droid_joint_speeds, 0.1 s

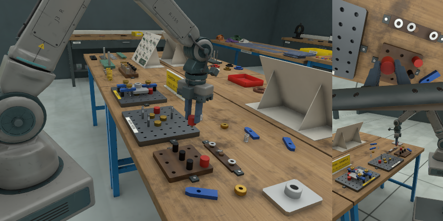R joints 7 27 -11 106 7 48 -23, 529 -134 135, 0 0 -100, 2 -100 0, 28. Torso joints 540. Base. Camera -43 -583 460, 65 65 -39, 72 -70 3

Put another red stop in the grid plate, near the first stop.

[-0.43, 0.18, 0.12, -0.35, -0.06, 0.15, 0.46, 1.00, 0.000, 0.000, 0.000, 0.00]
